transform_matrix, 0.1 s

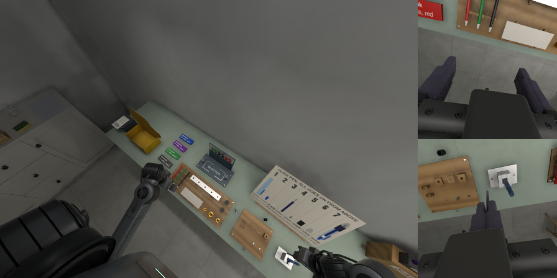R 310 -348 216, 0 0 -100, -7 -100 0, 5. L 234 314 211, 0 0 -100, 0 -100 0, 94. Base. Camera 216 37 970, 42 28 -86, 55 -84 0
right matrix: 0.998 -0.066 -0.001 0.310 -0.066 -0.998 0.002 -0.348 -0.001 -0.002 -1.000 0.216; gripper: 0.005
left matrix: 1.000 0.000 0.000 0.234 0.000 -1.000 -0.001 0.314 0.000 0.001 -1.000 0.211; gripper: 0.094
base: 0.000 0.000 0.000

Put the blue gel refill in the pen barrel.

right matrix: 0.998 -0.066 -0.004 0.303 -0.066 -0.998 0.003 -0.377 -0.004 -0.002 -1.000 0.242; gripper: 0.006
left matrix: 1.000 0.000 0.000 0.234 0.000 -1.000 0.000 0.315 0.000 0.000 -1.000 0.211
